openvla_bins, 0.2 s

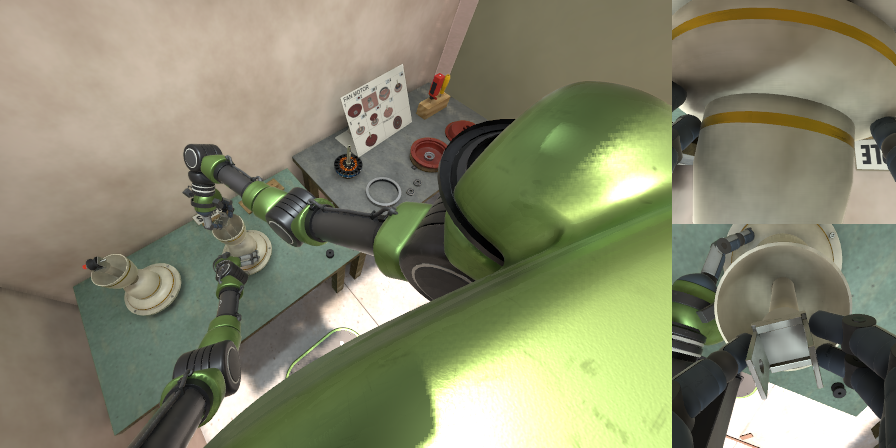R -380 -14 859, 1 48 88, 32 -83 45, 31, tips 0 -24 146, 12 23 146, -12 26 147. L -386 126 1042, 8 -19 98, -100 -2 7, 110, tips 0 64 146, 12 -66 146, -12 -60 148. Base. Camera 1064, 0 -49 -87

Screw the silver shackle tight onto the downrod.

128 128 128 128 168 198 32 128 130 127 128 127 128 128 125 127 128 128 128 128 128 128 192 128 128 128 128 128 128 128 128 128 128 128 128
